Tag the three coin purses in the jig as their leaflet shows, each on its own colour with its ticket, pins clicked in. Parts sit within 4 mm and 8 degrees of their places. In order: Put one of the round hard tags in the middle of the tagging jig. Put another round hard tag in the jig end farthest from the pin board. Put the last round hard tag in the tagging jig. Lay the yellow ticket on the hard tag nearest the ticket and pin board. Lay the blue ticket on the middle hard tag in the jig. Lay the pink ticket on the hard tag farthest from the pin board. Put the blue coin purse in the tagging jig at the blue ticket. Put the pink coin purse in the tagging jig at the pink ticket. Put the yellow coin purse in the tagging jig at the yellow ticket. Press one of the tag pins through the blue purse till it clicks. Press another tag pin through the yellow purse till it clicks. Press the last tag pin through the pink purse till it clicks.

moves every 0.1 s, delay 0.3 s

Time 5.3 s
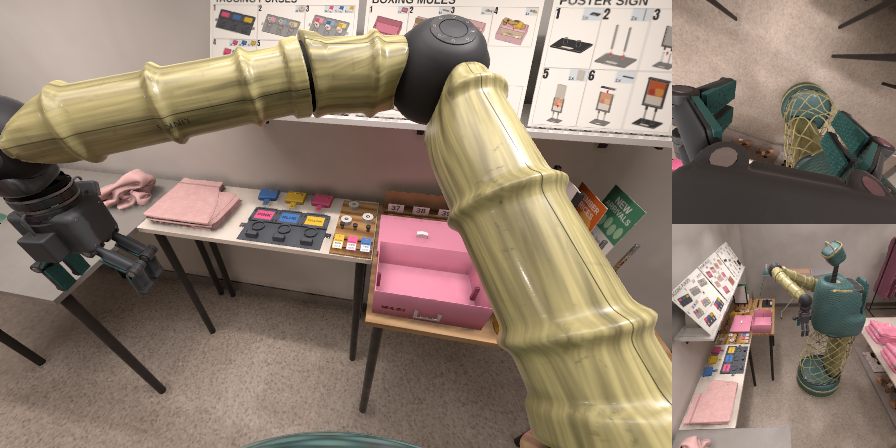C540 R413586320499600500600501494112e530520345

hold
B500500503
B500500510
B500500520
B500500531
R498500499 B500500540
B500500549
B500500557
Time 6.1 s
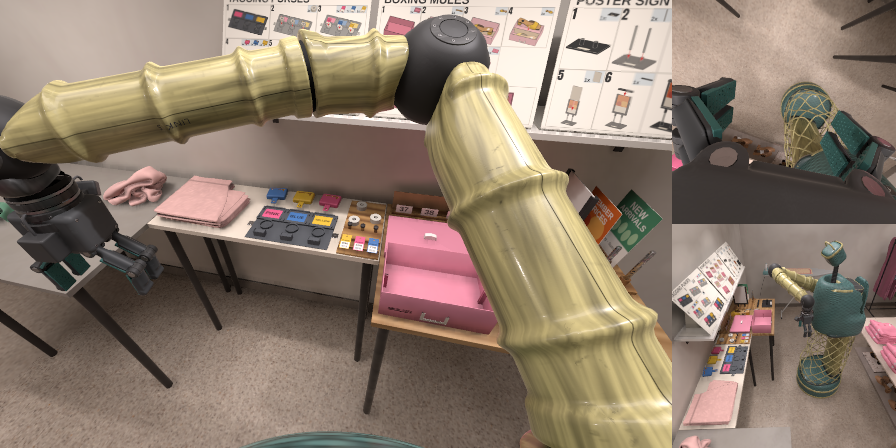C540 R413586320499600500600501494112e531520344

B500500563
B500500569
B500500574
R499500499 B500500578
B500500579
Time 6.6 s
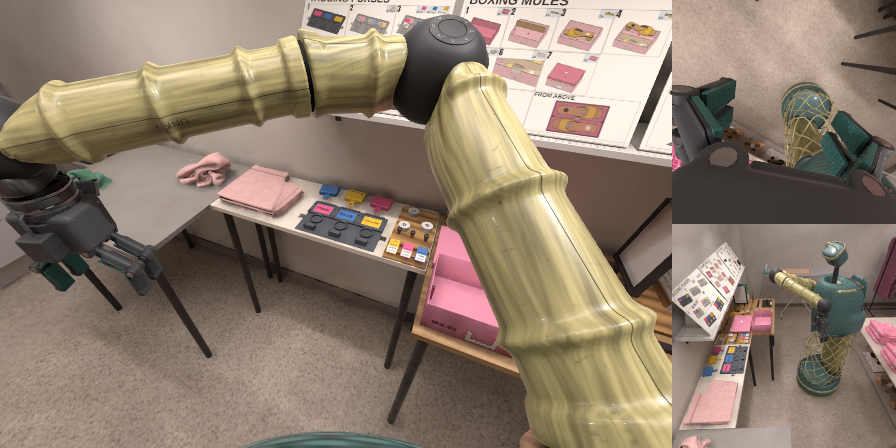C540 R412586320499600500600501494112e533520344

B500500579
B500500578
B500500577
B500500573
B500500567
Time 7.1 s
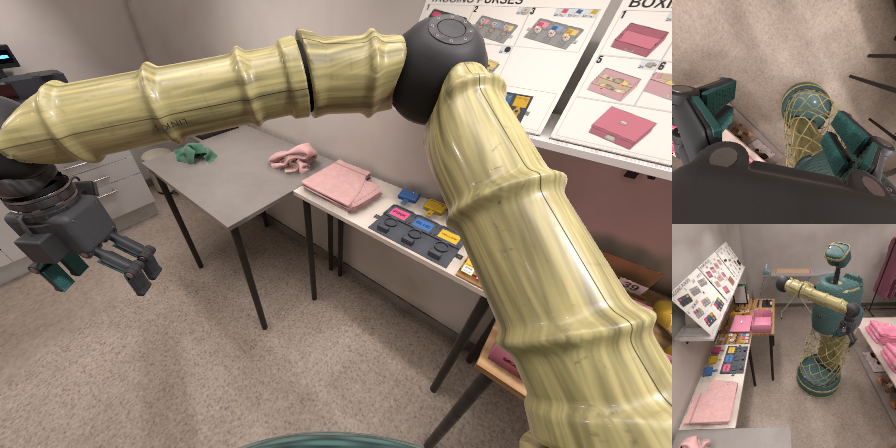C540 R412586320500600500600500494112e533520344

B500500562
B500500555
R501500500 B500500546
B500500537
B500500528
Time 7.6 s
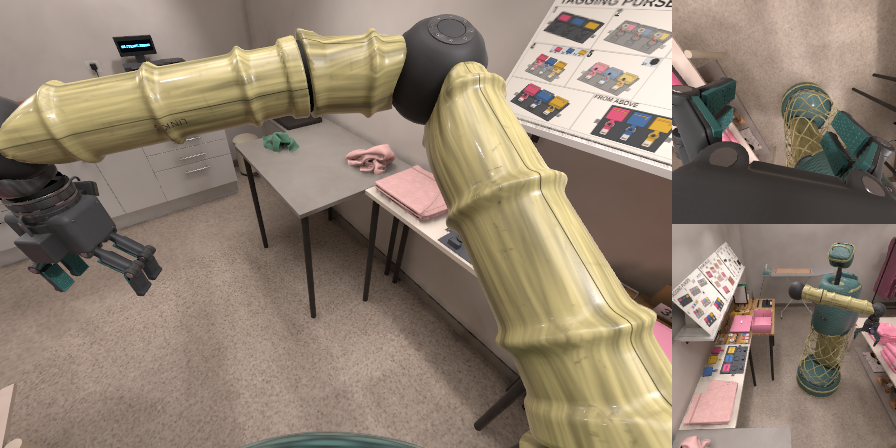C540 R412586320500600501600500494112e532520344

B500500518
R501500501 B500500508
B505500504
B515500507
R500500502 B526500512
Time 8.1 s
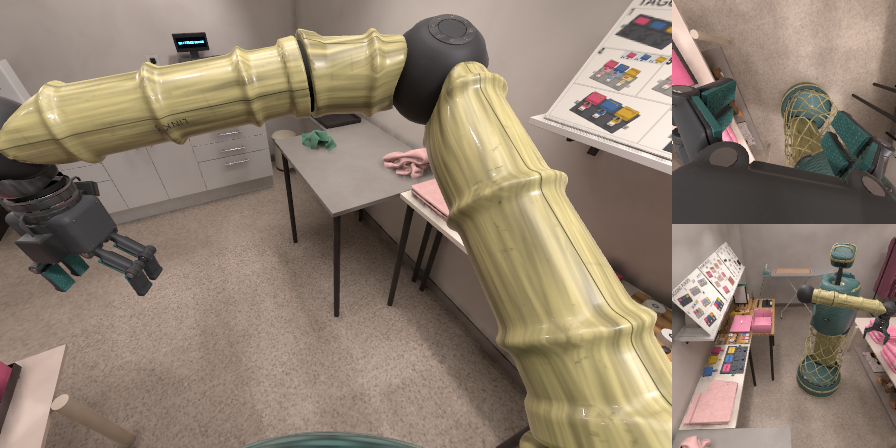C540 R412587320500600501600500494112e530520345

B536501518
B545501523
B552501525
B558501529
B562502532
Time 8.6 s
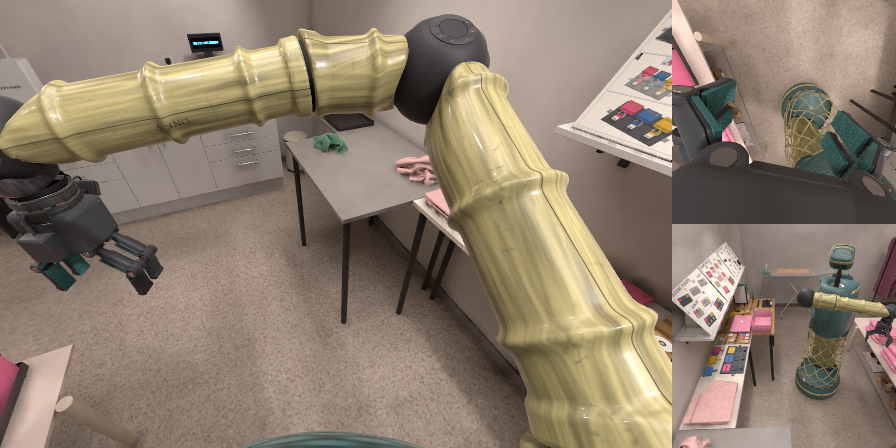C540 R412586320499600501600501494112e531520342

B563502533
B562502531
B560502529
B555501526
B548501523
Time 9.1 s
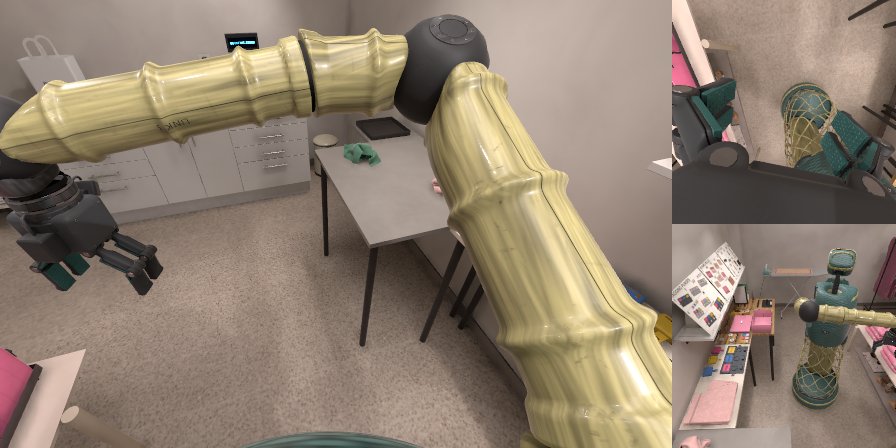C540 R413587320499600500600501494112e531520341

B539501521
B529501515
B518500508
R501499498
B501500496
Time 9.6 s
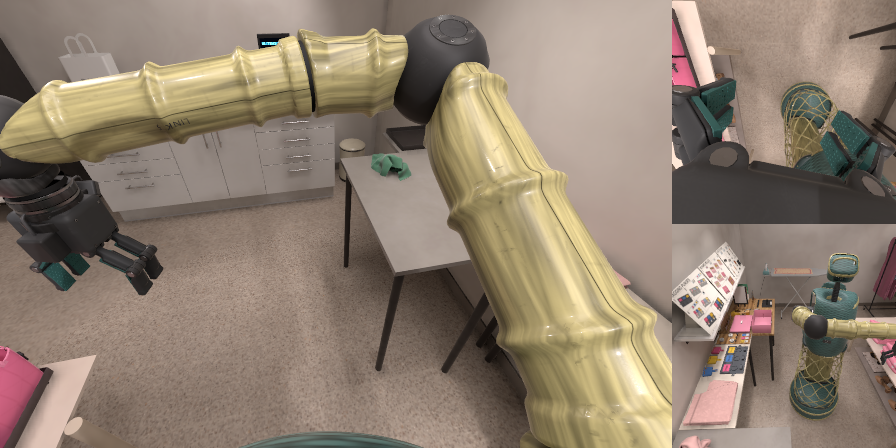C540 R413587320499600500600501494112e531520342

B500500487
B500500478
B499500469
B499500461
R501499499 B499500453
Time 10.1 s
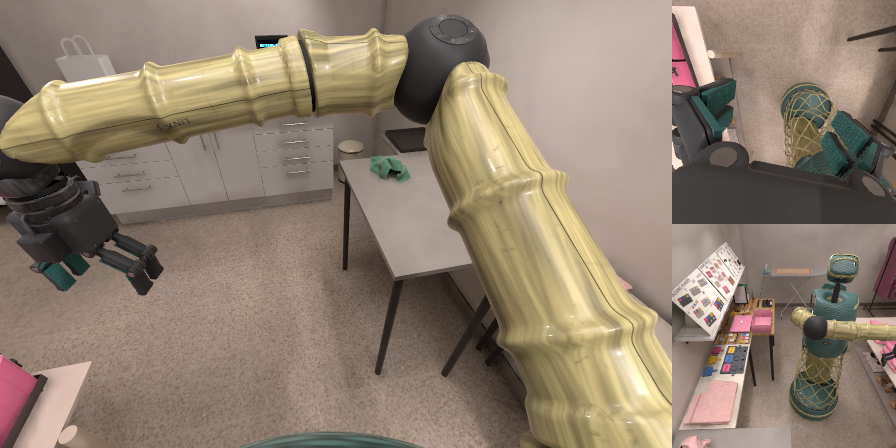C540 R413586320500600501600500494112e529520345

B500500446
R501500501 B500500440
B500500434
B500500429
B500500425
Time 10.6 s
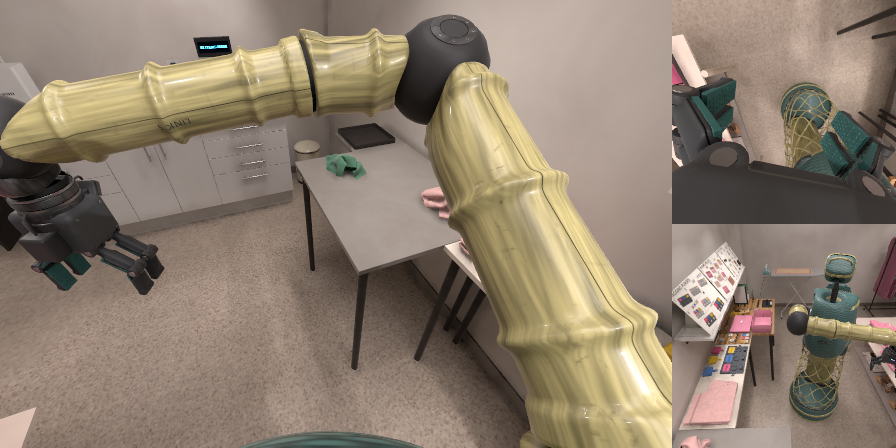C540 R413587320499600501600501494112e527520345

B500500422
B500500419
R501500500 B500500419
B500500419
B500500419
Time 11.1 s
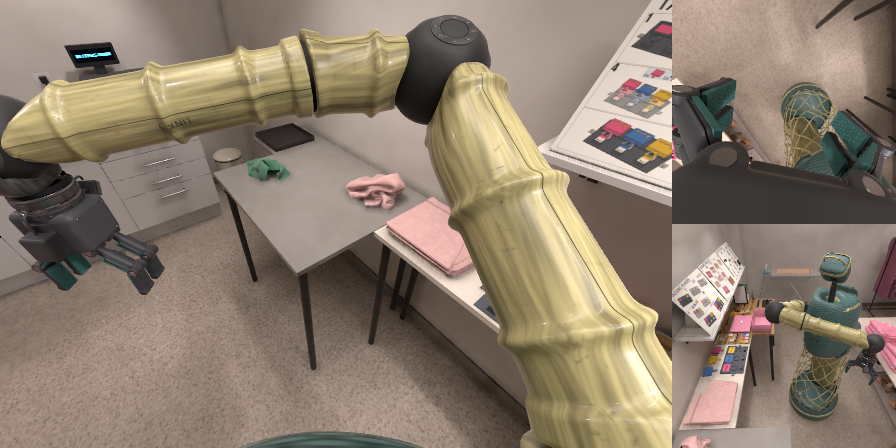C540 R413587320499600500600501494112e526520346

B500500422
B500500425
B500500428
B500500433
B500500439
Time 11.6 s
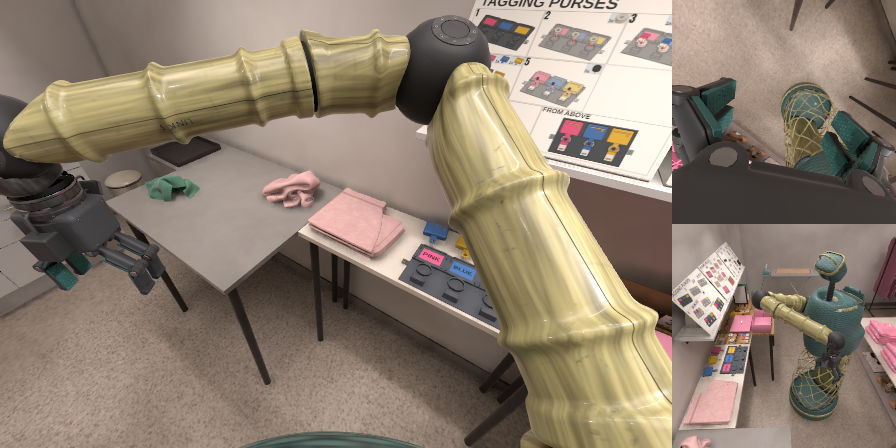C540 R413587320499600500600501494112e527520346

B500500446
R499500499 B500500453
B500500460
B500500468
R499499500 B500500476
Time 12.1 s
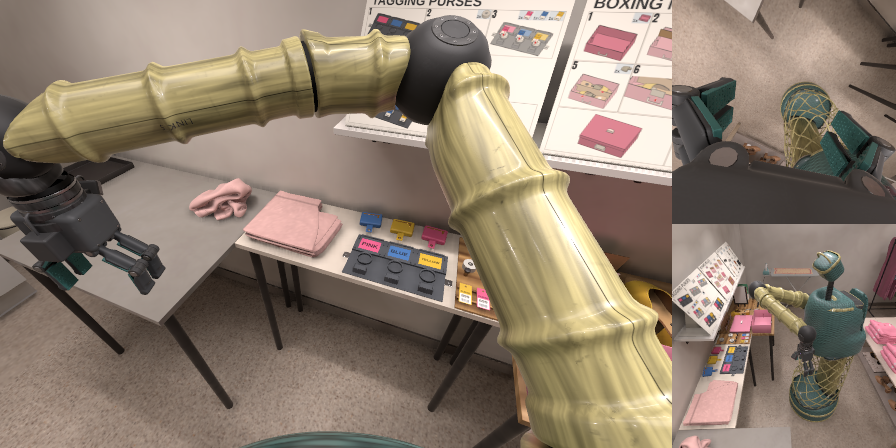C540 R413587320499600500600501494112e528520346

B500500485
R498500499
hold
hold
hold
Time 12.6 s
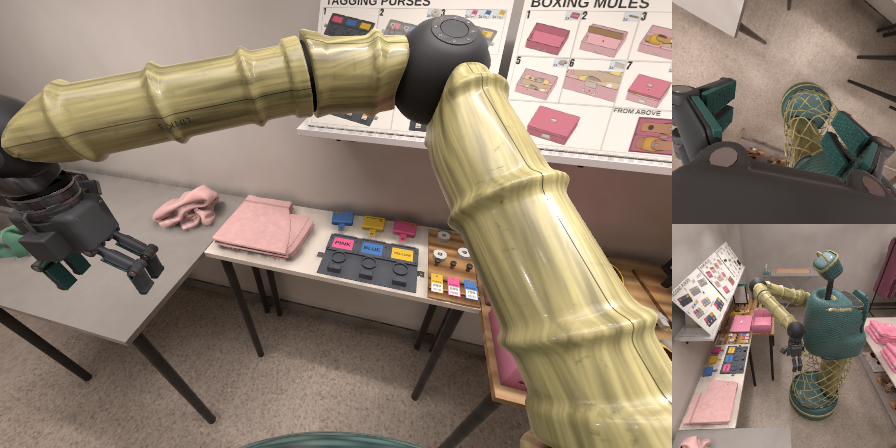C540 R413586320499600500600501494112e530520345

hold
R500502500
R500509500e500509500
R500517500e500518500
R500523500e500523500
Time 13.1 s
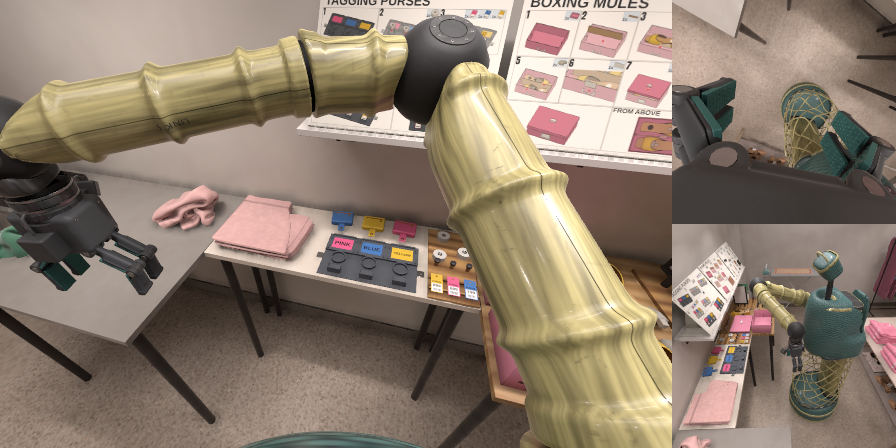C540 R412586320499600500600501494112e530520345

R500524500e500523500
R500523499e500523500
R500518499e500521499
R500511500e501513499
hold
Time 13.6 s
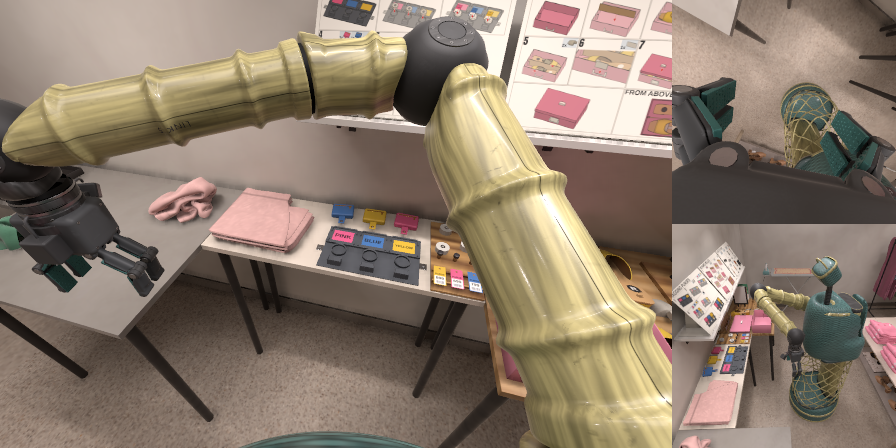C540 R412587320499600500600501494112e530519345

R500500500
hold
hold
hold
hold
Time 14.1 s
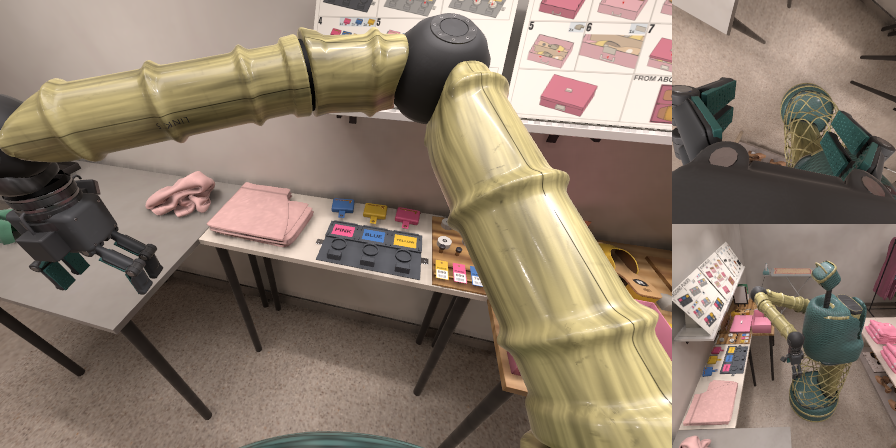C540 R413586320499600501600501494112e530520345

R501499501
R504499504
R506499506
R509498508
R511497510500501501500
R513497513
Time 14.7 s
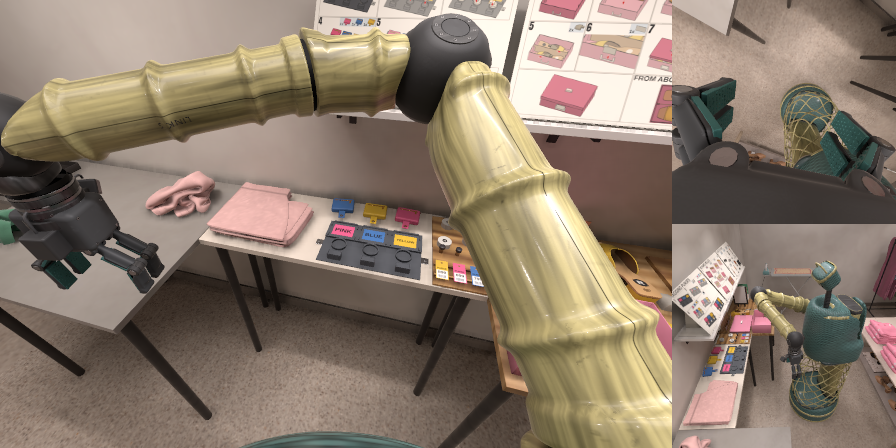C540 R413586321499600500600501494112e531520345

R516497515
R519497516501500500500
R522497518501501500500
R524497519
R527497521500501501500e530506505
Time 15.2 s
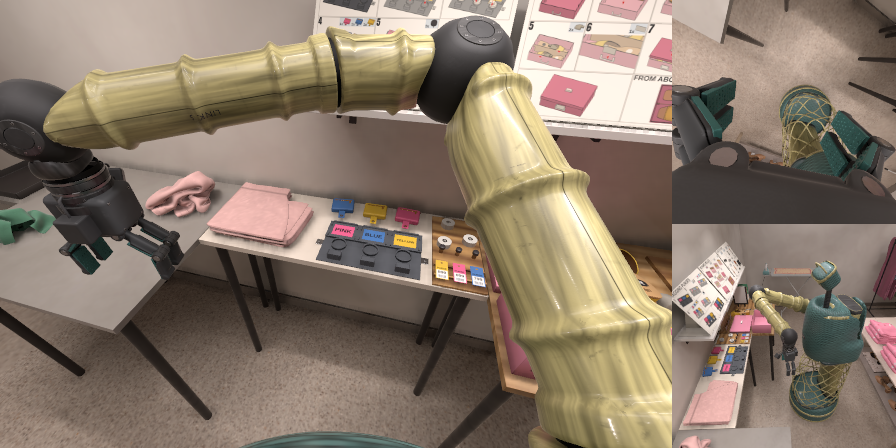C540 R420585327498600500600502493112e539520347

R529498522501502501500e532507505
R532498522e534506503
R534498522e535506501
R536499522500501500500e537506500
R538500523501502500500e539507499
